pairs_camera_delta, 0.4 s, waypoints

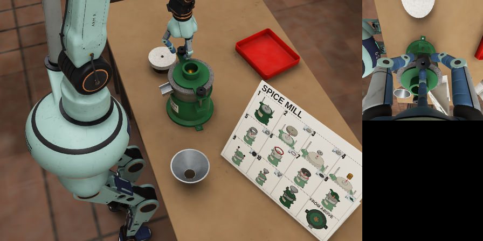R 3 -234 1476, -1 58 81, 100 6 -4, 39, tips 0 -28 147, 24 14 146, -24 14 146. Base. Camera 1275, 0 -58 -82

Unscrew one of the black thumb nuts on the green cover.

position x=-1 y=+0 z=+0 rotation rx=-0.2 ry=+29.5 rz=+41.6 grip=+1 thumb thumb_x=+0 thumb_y=+0 thumb_z=-1 index index_x=+0 index_y=+0 index_z=+0 middle middle_x=+0 middle_y=+0 middle_z=+0 | base forward=+0 left=+0 turn_left=+0.0
